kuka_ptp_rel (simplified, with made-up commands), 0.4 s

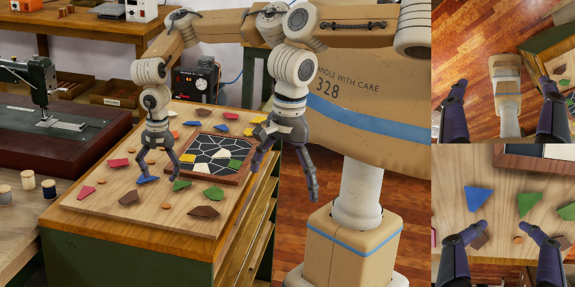R joints 49 78 -72 106 -70 -13 -7, 265 -480 68, 0 1 -100, -52 85 1, 57, tips 0 -37 146, 0 37 146. L joints 121 -7 -104 88 -73 32 -85, 346 18 303, 0 0 -100, 0 -100 0, 126, tips 0 75 146, 0 -74 147. Torso joints 630. Base. Camera 1090 588 853, -62 -64 -45, -72 69 1

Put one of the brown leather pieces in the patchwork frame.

R: PTP_REL {A1 5.70, A2 -12.83, A3 1.65, A4 -24.38, A5 -4.34, A6 1.01, A7 9.27}
L: PTP_REL {A1 -0.04, A2 0.06, A3 0.16, A4 0.38, A5 0.01, A6 -0.21, A7 0.34}
